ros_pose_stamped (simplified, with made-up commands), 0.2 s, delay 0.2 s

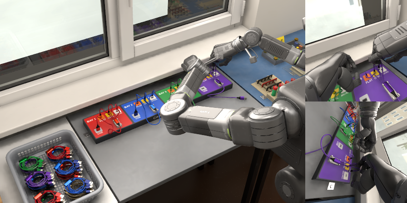R 643 -111 79, 37 -2 -93, 31 94 10, 7, tips 18 31 107, 18 63 108, 7 43 75, -10 40 66, -22 39 59. L 650 -10 84, 21 -44 -87, -96 7 -27, 5, tips 18 -33 107, 18 -62 108, 6 -43 74, -10 -40 67, -22 -39 59. Base. Camera -462 888 1160, 64 -38 -67, -51 -86 0
right_pose: {position: {x: 0.6428, y: -0.1109, z: 0.0790}, orientation: {x: 0.165, y: 0.968, z: 0.021, w: 0.187}}
right_gripper: {position: 0.0067}
right_thumb: {thumb_x: 0.0176, thumb_y: 0.0313, thumb_z: 0.1066}
right_index: {index_x: 0.0178, index_y: 0.0626, index_z: 0.1080}
right_middle: {middle_x: 0.0066, middle_y: 0.0434, middle_z: 0.0746}
right_ring: {ring_x: -0.0096, ring_y: 0.0403, ring_z: 0.0663}
right_little: {little_x: -0.0216, little_y: 0.0394, little_z: 0.0594}
left_pose: {position: {x: 0.6496, y: -0.0100, z: 0.0839}, orientation: {x: 0.637, y: -0.729, z: 0.243, w: 0.068}}
left_gripper: {position: 0.0050}
left_thumb: {thumb_x: 0.0178, thumb_y: -0.0325, thumb_z: 0.1069}
left_index: {index_x: 0.0179, index_y: -0.0616, index_z: 0.1078}
left_middle: {middle_x: 0.0061, middle_y: -0.0433, middle_z: 0.0739}
left_ring: {ring_x: -0.0103, ring_y: -0.0401, ring_z: 0.0666}
left_little: {little_x: -0.0216, little_y: -0.0393, little_z: 0.0593}
base: {forward: 0.0000, left: 0.0000, turn_left: 0.000}

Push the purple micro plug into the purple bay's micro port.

right_pose: {position: {x: 0.6409, y: -0.1168, z: 0.0788}, orientation: {x: 0.165, y: 0.968, z: 0.021, w: 0.186}}
right_gripper: {position: 0.0069}
right_thumb: {thumb_x: 0.0175, thumb_y: 0.0315, thumb_z: 0.1071}
right_index: {index_x: 0.0177, index_y: 0.0627, index_z: 0.1079}
right_middle: {middle_x: 0.0066, middle_y: 0.0434, middle_z: 0.0741}
right_ring: {ring_x: -0.0097, ring_y: 0.0396, ring_z: 0.0658}
right_little: {little_x: -0.0215, little_y: 0.0394, little_z: 0.0595}
left_pose: {position: {x: 0.6495, y: -0.0100, z: 0.0839}, orientation: {x: 0.637, y: -0.728, z: 0.243, w: 0.068}}
left_gripper: {position: 0.0047}
left_thumb: {thumb_x: 0.0177, thumb_y: -0.0322, thumb_z: 0.1069}
left_index: {index_x: 0.0179, index_y: -0.0619, index_z: 0.1074}
left_ring: {ring_x: -0.0104, ring_y: -0.0403, ring_z: 0.0671}
left_little: {little_x: -0.0209, little_y: -0.0392, little_z: 0.0602}
base: {forward: 0.0000, left: 0.0001, turn_left: 0.000}
